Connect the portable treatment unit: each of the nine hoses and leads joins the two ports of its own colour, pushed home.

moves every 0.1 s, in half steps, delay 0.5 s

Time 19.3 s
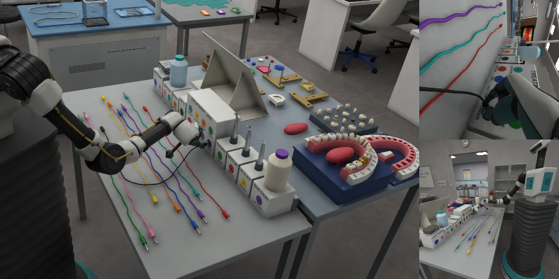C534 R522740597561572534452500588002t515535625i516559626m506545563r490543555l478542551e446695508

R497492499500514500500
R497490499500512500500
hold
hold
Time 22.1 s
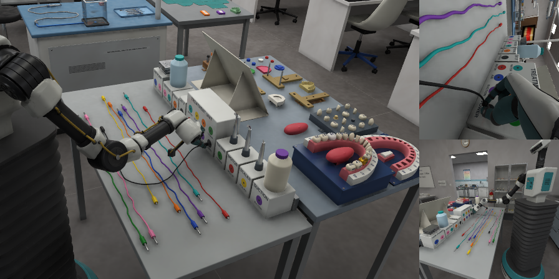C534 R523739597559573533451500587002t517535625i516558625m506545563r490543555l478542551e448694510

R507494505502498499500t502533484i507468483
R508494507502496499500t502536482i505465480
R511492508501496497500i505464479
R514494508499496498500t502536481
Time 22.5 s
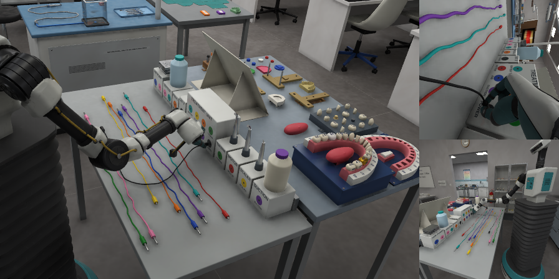C534 R523739597559573534449500586001t517535624i516558625m506545563r490543555l478542551e449693510

R516494509500494500500
R519494510502494499500
R519494510
hold
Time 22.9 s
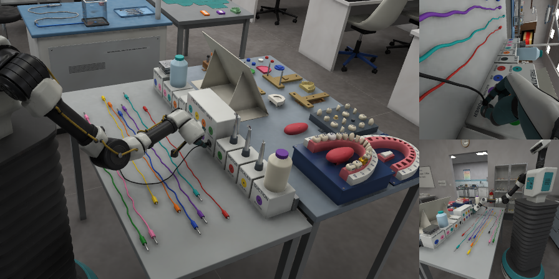C534 R524739597558573536447500585001t518536624i516558625m506545562r490543555l478542551e450692511

hold
hold
R517496507500500496500t501538479i508461476
R519498506t501539478i508460475
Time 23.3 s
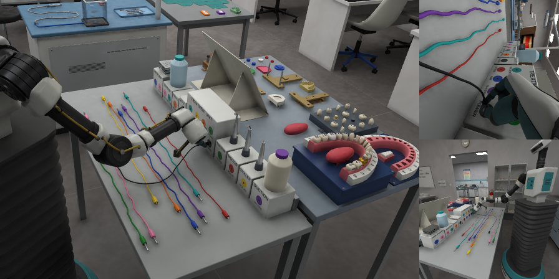C534 R525738598556574538444499583000t520537624i516559625m506545563r490543555l478542551e452690512

hold
R519496506501500497500
hold
hold
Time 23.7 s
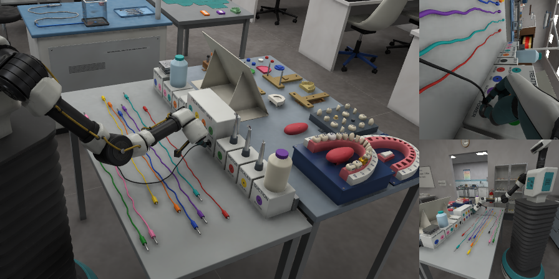C534 R525738598556574538444499583000t521538623i516559625m506545563r490543555l478542551e452690513

hold
R511498503501508497500
R505498502501516497500
R502500499499520498500
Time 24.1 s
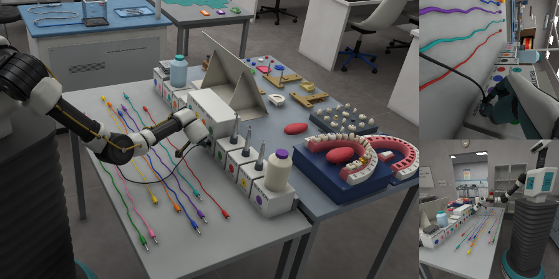C534 R526739598555573539443500582000t522540623i516561626m506545563r490543555l478542551e453689513

R499500498499516498500
R504500498499506498500
R509498500499494498500
R514496501499490498500
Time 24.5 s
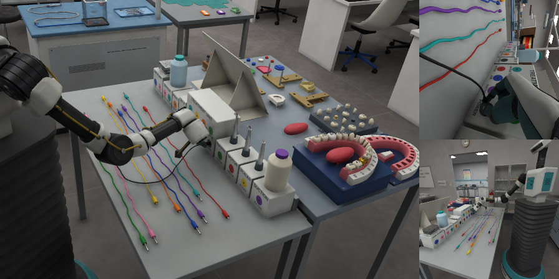C534 R525739598557573538445499583000t521540623i516561626m506545563r490543555l478542551e452689513

R515496503
R515496503501498497500
hold
hold
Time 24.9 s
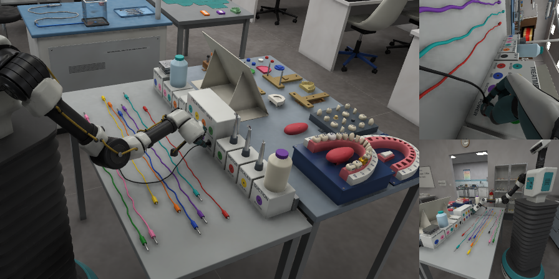C534 R525739598559573534450500587000t520540623i516561626m506545563r490543555l478542551e449692511

hold
R505498502499508498500
R500500500499514498500
R494502497499518498500
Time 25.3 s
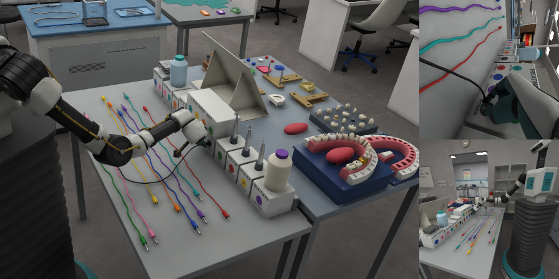C534 R526739598557573537446500584000t520540623i516561626m506545563r490543555l478542551e452690512

R491502496499516498500t502529485i506466483
R491500496499512498500t502510496i502487496
Rt502499500i500501500
R495498496500502500500t502498500i499503500
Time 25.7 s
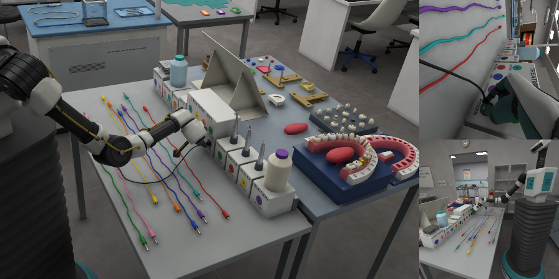C534 R526739598558573536448500585000t520540623i516562626m506545563r490543555l478542551e451690512

R495498496t502496500i499505500
Rt499491500i500505499m500499505r500498504l501498503
Rt497491500m500499504l500499503
Rt497494501i500499500m500500505r500498507l501498505
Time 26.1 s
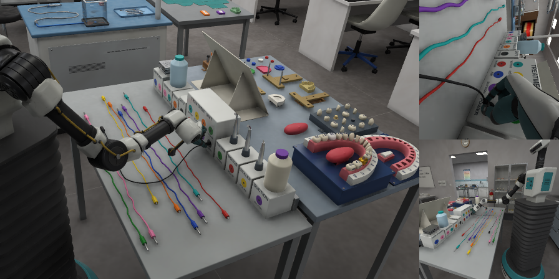C534 R525739597562573530456500590001t518538624i516563626m506545563r490543555l478542551e447694511

Ri500497500m500500506r500500504l500499503
Rt499499500m500500504r500500502
Rt499500500r500500502l500500502
Rm500500502
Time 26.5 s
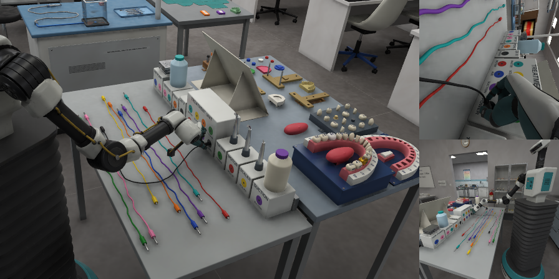C534 R525740597562573530456500590009t519532624i515568625m506545565r490542558l478541553e447694510

Rr500500502
Rm500500502r500500502l501500502
R492484498500502500500t500499500i500501500m500500502
R485464492502506499500
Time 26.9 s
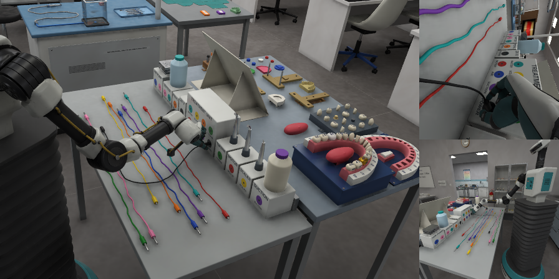C534 R525740597562573530456500590012t516528624i515566625m507544571r490541563l478540557e447694510

R481450481502516499500r500499501
R481444465503526501500
R483450448504534503500
R488464436502536504500
R492482427502538504500
R494494421499538503500
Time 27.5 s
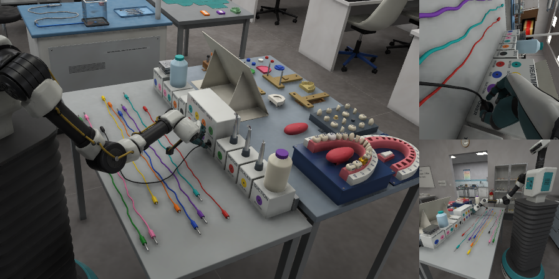C534 R524737596562573529458500591013t515527624i515567625m507544574r490541565l479539559e446695509

R494504417498538501500
R496510413497538499500
R496514409497538499500
R496514409496538500500
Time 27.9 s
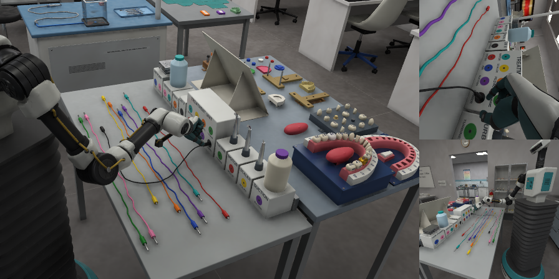C534 R521728586566573516478498598014t515527624i515567625m507544574r490540566l479539559e442698498

R496514409495538498500
R495510412495538498500
R497506420496538497500
R497502424497538499500
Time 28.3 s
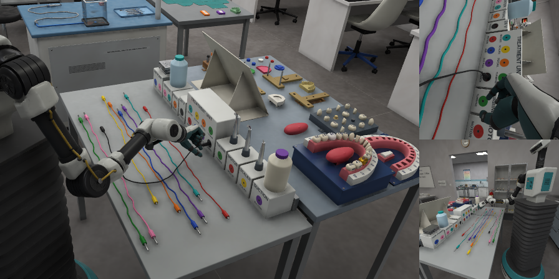C534 R520728568567574498506498600014t515527624i515567625m507544574r490540566l479539559e438699484

R497500427499538498500
R496496429500538500500
R496498429500538500500
R497498427500538500500
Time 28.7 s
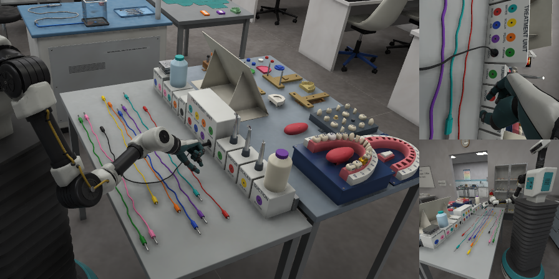C534 R520732548564573478532501595014t515527624i515567625m507544574r490540566l479539559e435697472

R496502422500538500500
R497504420499538498500
R497506420499536498500
R498508421496534497500
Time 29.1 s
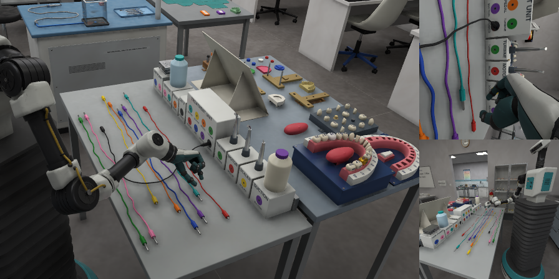C534 R519732531556573461556501583014t515527624i515567625m507544574r490540566l479539559e435693463

R500510434496526497500
R500512450496518497500
R499508469496510497500
hold
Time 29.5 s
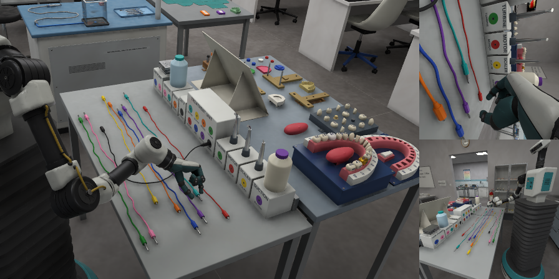C534 R518733514544573448576500565014t515527624i515567625m507544574r490540566l479539559e438688456

R500498500498502501500
R499498503
hold
hold
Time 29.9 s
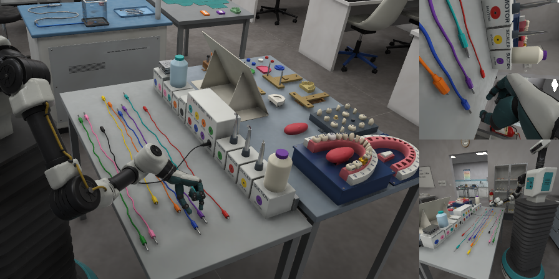C534 R518735500534572439587500549014t515527624i515567625m507544574r490540566l479539559e440682450

hold
R500498504
hold
hold
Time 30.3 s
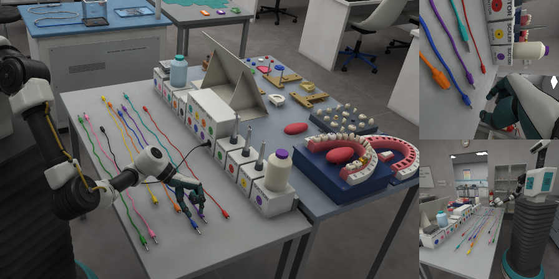C534 R518736498533571438588500547014t515527624i515567625m507544574r490540566l479539559e440682450

R499496503
hold
hold
R499512503
R498526505
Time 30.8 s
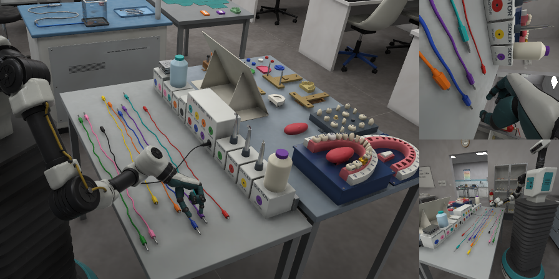C534 R518736498533571438588500547014t515527624i515567625m507544574r490540566l479539559e439683450

R498538505
R497540504501500497500
R497538504
R499532503
R499522503
R498516501
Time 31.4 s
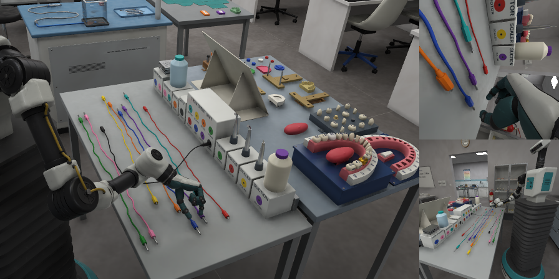C534 R518740498533571438588500547014t515527624i515567625m507544574r490540566l479539559e436687453

hold
R498502501
Rt501505500i500495500
hold
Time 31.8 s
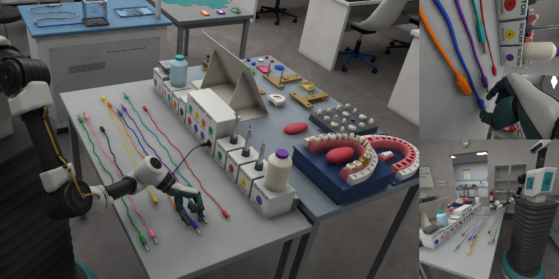C534 R518748499534571438588499547014t515527624i515567625m507544574r490540566l479539559e432692457

Rt501505500
Rt501505500i501493500
hold
Rt501505500i501492499
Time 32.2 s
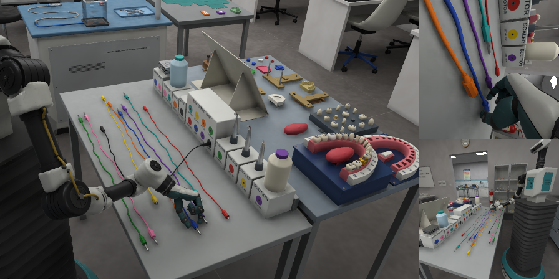C534 R518749499534571438588499547014t514527624i515567625m507544574r490540566l479539559e432692458

Rt501504500i502490499
Rt500505500i501490499
Rt501504499i501492498
Rt502513495i503484494m500499498r500500498l500500498
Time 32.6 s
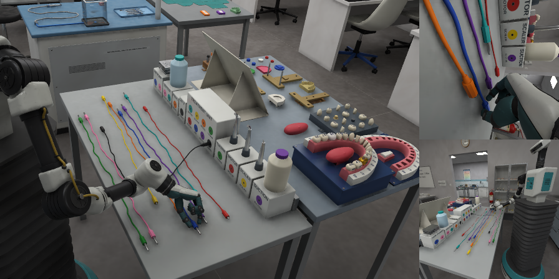C534 R518749499534571438588499547007t514532624i515564626m507544574r490540566l479539559e432692458

Rt503521491i505476489m500500497r500500497
Rt503523490i505473488m500500497r500500497l501500497
Ri505473488m500500497r500500497
Rm500500497r500500497l501500498
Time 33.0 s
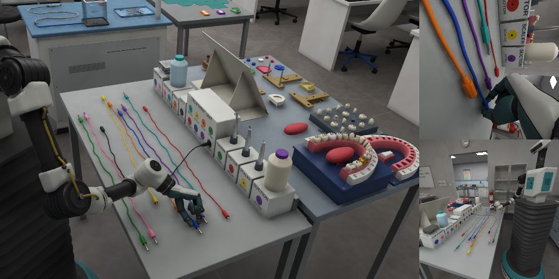C534 R518749499534571438588499547003t514535625i515561627m507544574r490540566l479539559e432692458

Rm500500497r500500497l500500498
Rm500500497r500500497l500500498
hold
Rm500500497r500501497l500501498
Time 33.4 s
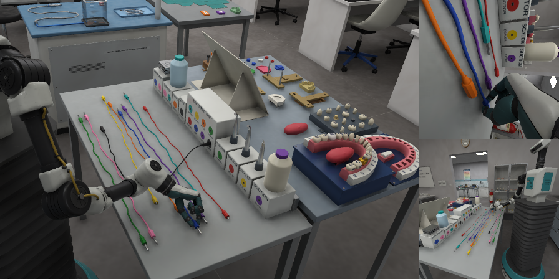C534 R518749499534571438588498547000t515537624i515560626m507544571r490540564l479540557e432692458

R496490502
R494468510m500500497l500501498
R490444533498496501500t502519493i504476490r499501499l500501498
R485432560498492501500t501512496i502483494m500501498r499501499
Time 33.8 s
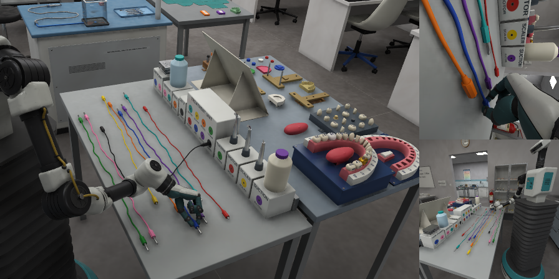C534 R518749499534570438588498547000t515537624i516560626m507544567r490540560l479540554e432692458

R479432582500482500500t501510497i502486495l500501499
R477442592500472500500r500501499
R476452595500464500500r500502499
R477462592500460500500i502487496
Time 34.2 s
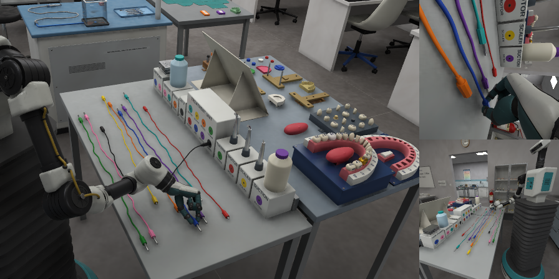C534 R517744501534571438588499548000t515537624i515560626m507544564r490541557l478541552e433691457

R479470587500460500500
R480476584500460500500t502514495i503485495
R480480581500460500500t502517494i503482493
R481482579500460500500t502514495i503484494
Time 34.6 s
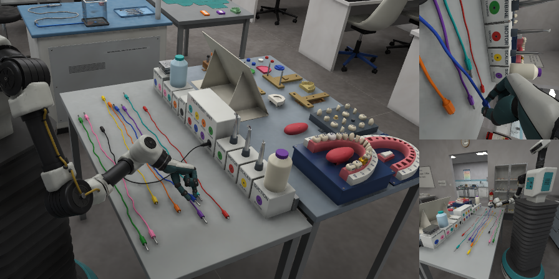C534 R514733517543571444580499560002t515536624i516559626m507545563r490542556l478542551e432694461

R481484579500460500500t502516494i503482493
R481490579500460500500t502519493i503480492
R483492578500458500500t503521492i503478491
R483494578500458500500t504524491i505476490
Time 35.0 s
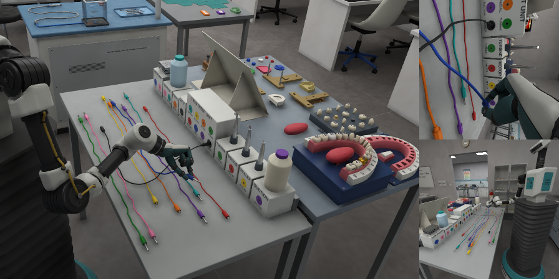C534 R510727535557570458560500580001t515536624i516559626m507545563r490543556l478542551e427699469

R483496578501460502500t504525490i505475489
R486500578501460502500
R486502578500460500500t504524490
R486504578500460500500
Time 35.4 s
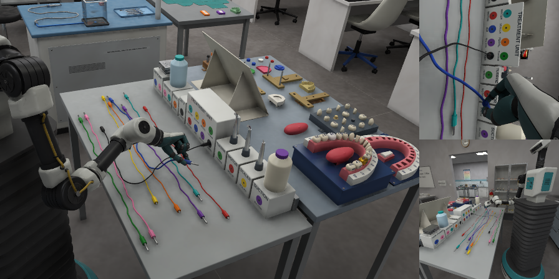C534 R507725552567570475534500594001t514536624i516559626m507545563r490543556l478542551e424703476

R487506580500460500500
R489510584500458500500
R490514585501458502500
R489516588501460502500
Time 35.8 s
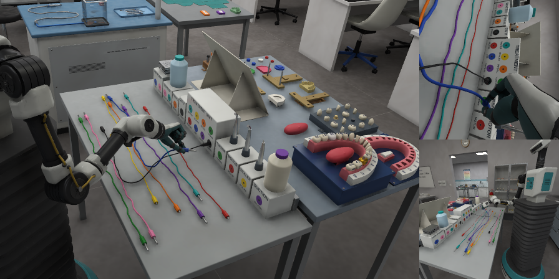C534 R504725569571571496506500600001t514536624i516559626m507545563r490543556l478542551e423705484

R491520592500462500500
R494526597500464500500
R499530594500472500500
R504532582502482499500
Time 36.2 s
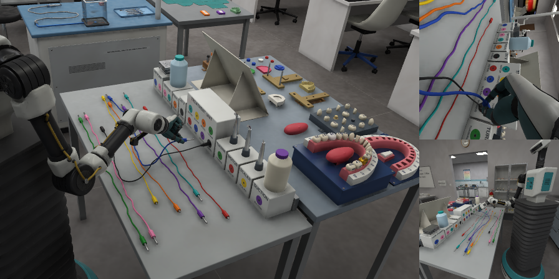C534 R501728589568571518474500596001t514536624i516559626m507545563r490543556l478542551e426705498

R507530562
R510522540500498500500
R511512519
R504504507t504521492i504478491
